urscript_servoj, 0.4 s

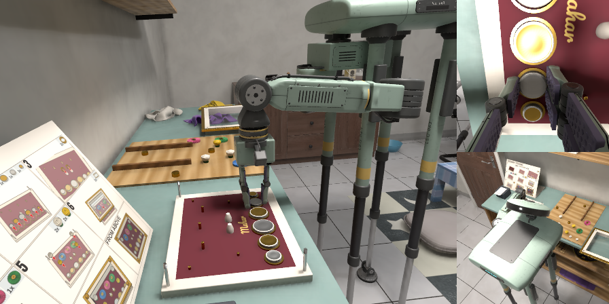R joints -106 97 82 104 -99 -96 92, 516 397 37, 0 0 -100, 100 0 0, 29. Torso joints 571. Base. Camera 618 1007 383, -7 -93 -35, -99 9 -5
servoj([-1.8550, 1.6916, 1.4254, 1.8117, -1.7213, -1.6816, 1.5998])
rq_move(193)
set_torso([0.571])
set_base([0.000, 0.000, 0.0000])

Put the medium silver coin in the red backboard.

servoj([-1.8550, 1.6904, 1.4266, 1.8122, -1.7201, -1.6807, 1.5997])
rq_move(169)
